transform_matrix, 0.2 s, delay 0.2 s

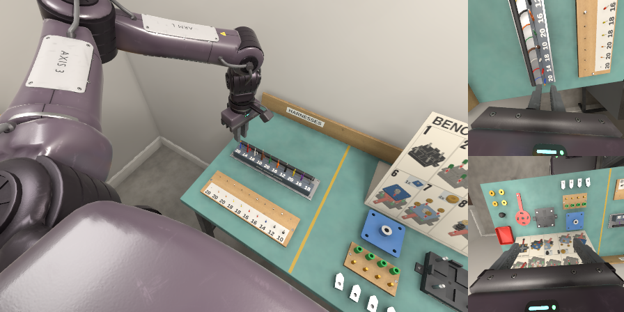R 482 -352 322, 0 0 -100, 0 100 0, 110. L 506 291 104, 0 0 -100, -97 25 0, 17. Base. Head 35 54. Camera 116 42 641, 47 33 -81, 57 -82 0
right matrix: -1.000 0.000 -0.003 0.482 0.000 1.000 0.001 -0.352 0.003 0.001 -1.000 0.322; gripper: 0.110
left matrix: -0.246 -0.969 0.002 0.506 -0.969 0.246 -0.002 0.291 0.001 -0.002 -1.000 0.104; gripper: 0.017
base: 0.000 0.000 0.000
head: 0.610 0.949

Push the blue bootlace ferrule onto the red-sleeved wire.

right matrix: -1.000 0.000 -0.001 0.482 0.000 1.000 0.001 -0.352 0.001 0.001 -1.000 0.322
left matrix: -0.244 -0.970 0.001 0.455 -0.970 0.244 -0.001 0.229 0.001 -0.001 -1.000 0.108
head: 0.608 0.949
